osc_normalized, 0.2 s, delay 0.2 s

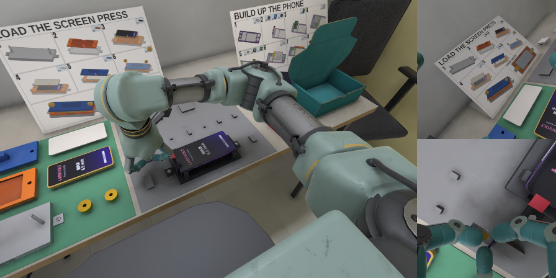R 446 -36 840, 18 0 -98, -98 -1 -18, 15, tips 0 -13 130, 16 7 132, -16 6 132. L 503 277 1045, 75 -66 -6, -66 -75 -1, 142, tips 0 82 147, 71 -41 147, -71 -41 147. Base. Head -27 49. Camera 94 -33 1287, 58 -30 -76, -45 -89 0

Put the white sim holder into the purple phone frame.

[-0.120, -0.122, 0.027, 0.003, 0.003, 0.008, 0.99, 0.000, 0.000, 0.000, 0.000, 0.000, 0.000, 0.000, 0.000, 0.000, 0.000, 0.000, 0.000, 0.000, 0.000, 0.000, -1.00, 0.000, 0.000, 0.000, 0.000, 0.000, 0.000, 0.000, 0.000, 0.000, 0.000, 0.000, 0.000, 0.000, 0.000]
